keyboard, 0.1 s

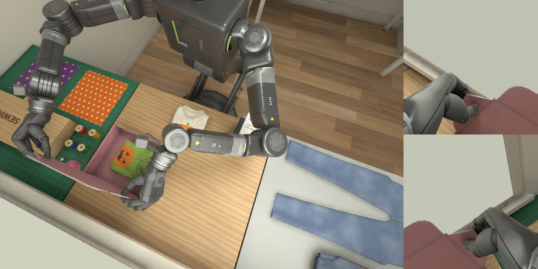R -493 538 140, 41 47 -78, -88 -1 -47, 3, tips 15 34 124, 21 50 124, 3 54 125, -12 61 121, -28 50 110. L -220 538 23, -85 47 -24, -28 0 96, 2, tips 15 -34 124, 21 -50 124, 4 -53 125, -12 -61 121, -27 -50 110. Base. Camera 779, -1 93 37, 100 1 0

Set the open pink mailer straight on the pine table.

R> d1 w1 e2 x3 L> w1 q2 x2
